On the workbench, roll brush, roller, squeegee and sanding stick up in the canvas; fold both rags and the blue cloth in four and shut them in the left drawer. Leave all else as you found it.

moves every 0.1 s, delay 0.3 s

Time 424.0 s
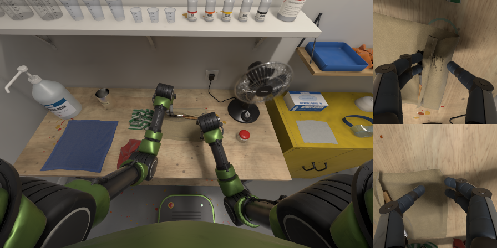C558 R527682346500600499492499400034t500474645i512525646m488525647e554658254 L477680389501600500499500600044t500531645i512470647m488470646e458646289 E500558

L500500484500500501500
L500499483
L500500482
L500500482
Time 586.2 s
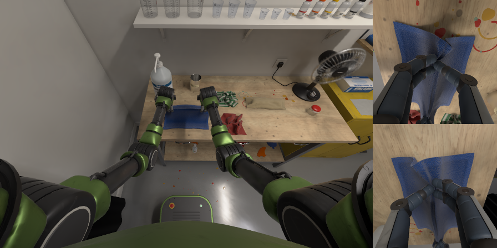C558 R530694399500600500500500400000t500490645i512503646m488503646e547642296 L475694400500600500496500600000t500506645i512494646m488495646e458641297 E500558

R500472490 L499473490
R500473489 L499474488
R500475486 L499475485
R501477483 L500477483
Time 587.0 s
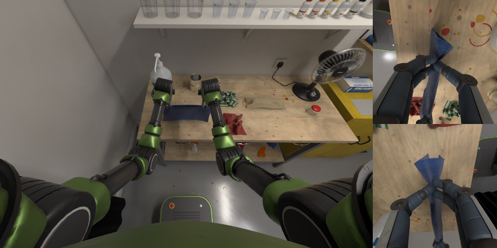C558 R530676392500600500500500400000t500490645i512503646m488503646e547644293 L475676393500600500496500600000t500506645i512494646m488495646e458643294 E500558

R500492472 L499492472
R500494471 L499495471
R500496471 L499496471
R501497471 L500497471
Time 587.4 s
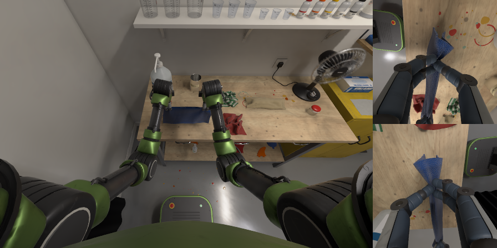C558 R530671384500600500500500400000t500490645i512503646m488503646e548647288 L475671385500600500496500600000t500506645i512494646m488495646e458646289 E500558

R501498471 L500498471
R501498471 L500498471
R500499471 L499499471
R500500470 L499499471
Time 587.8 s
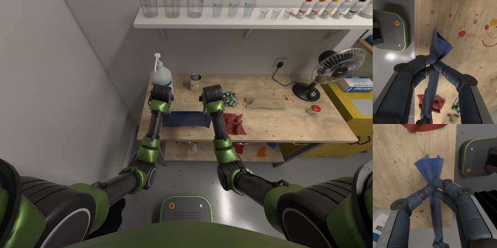C558 R530670374500600500500500400000t500490645i512503646m488503646e549650281 L475670375500600500496500600000t500506645i512494646m488495646e457650282 E500558

R500500470 L499500471
R500500471 L499501471
R500501471 L499502471
R500502471 L500502471
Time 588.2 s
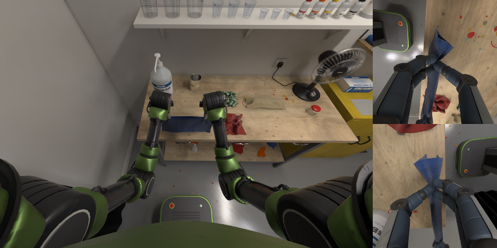C558 R530670365500600500500500400000t500490645i512503646m488503646e550653274 L475670366500600500496500600000t500506645i512494646m488495646e455653274 E500558

R500502474 L500502474
R501502477 L500502477
R501502482 L499501482
R500502486 L499501486
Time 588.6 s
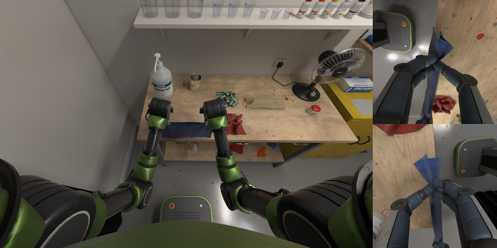C558 R530670355500600500500500400000t500490645i512503646m488503646e551656266 L475670356500600500496500600000t500506645i512494646m488495646e454655266 E500558

hold
R500500496
hold
hold
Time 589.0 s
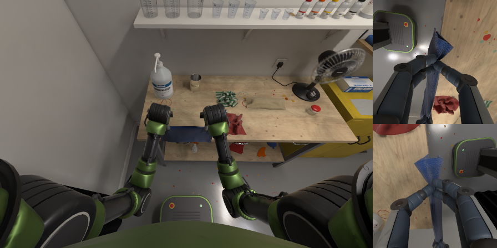C558 R530671350500600500500500400000t500490645i512503646m488503646e553657260 L475671350500600500496500600000t500506645i512494646m488495646e452657261 E500558

hold
hold
hold
hold
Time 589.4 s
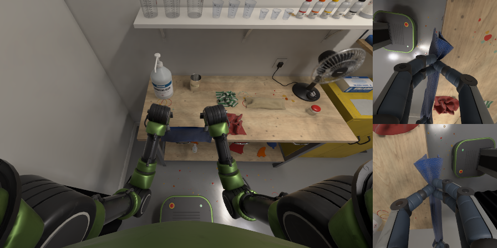C558 R530671349500600500500500400000t500490645i512503646m488503646e553657259 L475671350500600500496500600000t500506645i512494646m488495646e452657260 E500558

hold
hold
hold
hold
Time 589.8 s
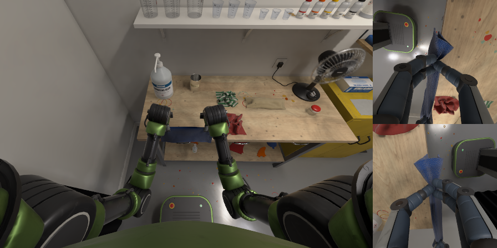C558 R530671349500600500500500400000t500490645i512503646m488503646e553657259 L475671350500600500496500600000t500506645i512494646m488495646e452657260 E500558

hold
R500504497 L500504497
R500509495 L500509495
R500516494 L500516494
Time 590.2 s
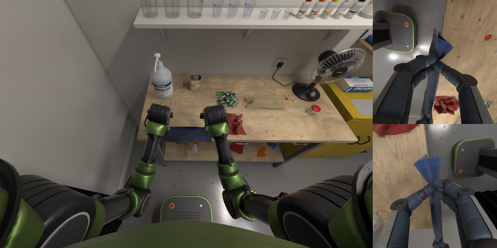C558 R530671349500600500500500400000t500490645i512503646m488503646e553657259 L475671350500600500496500600000t500506645i512494646m488495646e452657260 E500558

R500521494 L499520494
R501524496 L499524496
R501525498 L499525499
R500525503 L499525503
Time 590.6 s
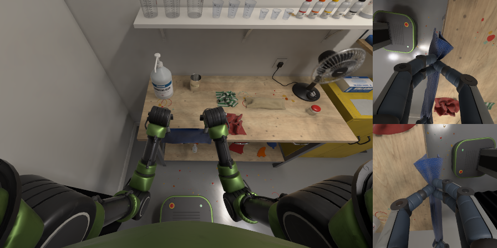C558 R530675348500600500500500400000t500490645i512503646m488503646e554657257 L475675349500600500496500600000t500506645i512494646m488495646e452657258 E500558

R500524507 L499523507
R500520513 L499519513499500500500
R501514518499500500500 L500515519
R501510522498500500500 L500511523498500500500
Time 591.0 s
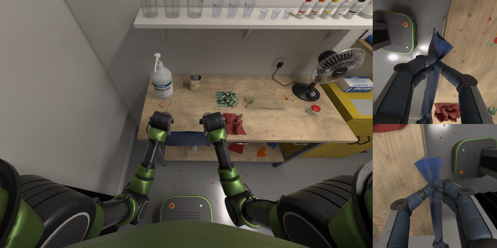C558 R530683348500600500500500400000t500490645i512503646m488503646e555658254 L475683349500600500496500600000t500506645i512494646m488495646e450658255 E500558

R501508524498500500500 L500508524498500500500
R500508525498500500500 L499507524498500500500
R500508524498500500500 L499508524498500500500
R500508524 L499508523498500500500
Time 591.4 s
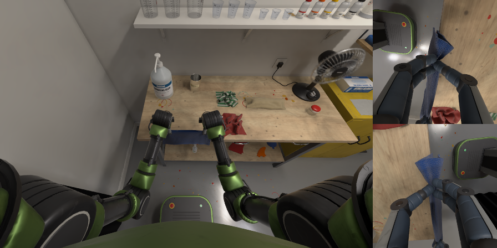C558 R530688354500600498500498400000t500490645i512503646m488503646e554657258 L475689356500600498496502600000t500506645i512494646m488495646e451657259 E500558

R501508523498500500500 L499508524498500500500
R501509523498500500500 L499509523
R500509524498500500500 L500509524498500500500
R500509524498500499500 L500510524498500500500
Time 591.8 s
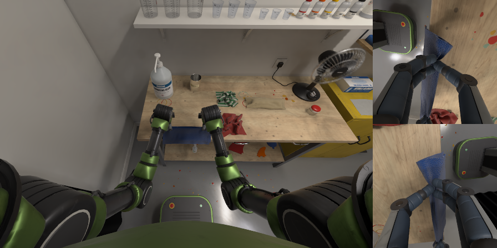C558 R530691363500600495500495400000t500490645i512503646m488503646e552656266 L475691364500600495496505600000t500506645i512494646m488495646e453655267 E500558

R500510523498500499500 L499509524498500500500
R501510523498500500500 L499510523498500500500
R501511522 L499511522
R501511522499500500500 L500511522498500500500
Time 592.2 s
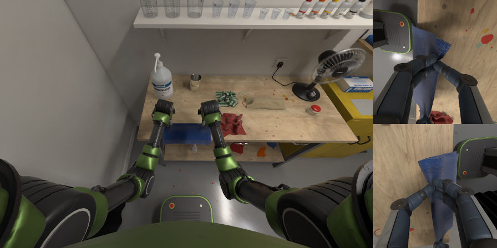C558 R530695371500600492500492400000t500490645i512503646m488503646e550653274 L475695372500600492497508600000t500506645i512494646m488495646e455653275 E500558

R501512522498500500500 L500512522
R500512522 L499512522498500500500
R500512522498500500500 L499513521
R500513521 L499513521498499500500
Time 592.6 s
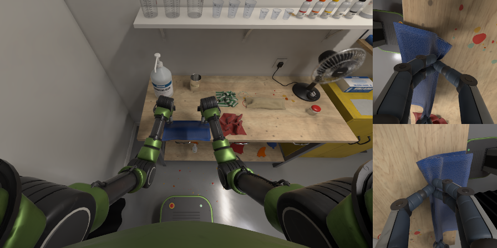C558 R530699379500599489500489401000t500490645i512503646m488503646e549650282 L475699380500599489497511599000t500506645i512494646m488495646e456649283 E500558

R501513521498500500500 L499513521498499500500
R501513520498500500500 L499512521498500500500
R501513521498500500500 L499512521498500500500
R501513521498500500500 L499513522498500500500
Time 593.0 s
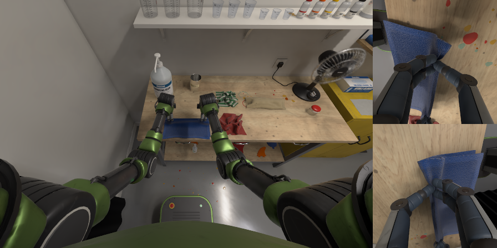C558 R530703386500599487500487401000t500490645i512503646m488503646e548645290 L475703386500599487497513599000t500506645i512494646m488495646e457645291 E500558

R501512521 L499513522
R501510519499500500500 L499511519499500500500
R500508516 L499508516
R500506513 L499505512
